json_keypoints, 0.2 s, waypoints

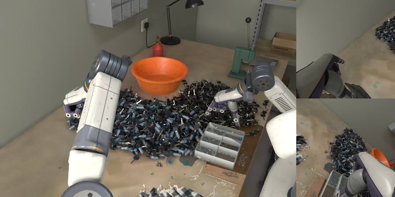R 333 -431 258, 0 0 -100, 100 0 0, 72, tips 15 -12 123, 15 105 124, 6 43 74, -10 40 67, -21 39 60. L 624 -33 402, 0 0 -100, -100 0 0, 72, tips 15 12 123, 15 -106 124, 6 -43 75, -10 -40 69, -22 -39 61. Base. Camera 142 476 908, 41 -74 -54, -87 -49 1
{"right": {"points": [332.5, -430.7, 378.2, 286.7, -430.7, 258.1, 378.4, -430.7, 258.2], "thumb": [15.1, -12.3, 123.0], "index": [15.5, 105.5, 123.8], "middle": [5.9, 43.3, 74.0], "ring": [-10.2, 39.8, 66.6], "little": [-21.1, 39.0, 59.8]}, "left": {"points": [624.1, -33.3, 521.8, 578.2, -33.3, 401.8, 670.0, -33.3, 401.8], "thumb": [15.2, 12.3, 123.0], "index": [15.4, -105.5, 123.8], "middle": [6.0, -43.4, 75.0], "ring": [-10.2, -39.6, 69.4], "little": [-21.7, -39.0, 60.8]}, "base": [0.0, 0.0, 0.000]}

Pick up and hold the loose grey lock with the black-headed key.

{"right": {"points": [336.0, -431.5, 376.2, 289.9, -430.6, 256.3, 381.4, -430.6, 256.0], "thumb": [14.9, -12.0, 123.1], "index": [15.7, 105.6, 124.2], "middle": [5.9, 43.3, 73.8], "ring": [-10.2, 39.7, 66.6], "little": [-20.8, 39.0, 59.8]}, "left": {"thumb": [15.1, 12.0, 123.1], "index": [15.7, -105.7, 124.2], "middle": [5.7, -43.0, 75.4], "ring": [-10.3, -39.6, 68.2], "little": [-20.7, -38.8, 59.5]}}
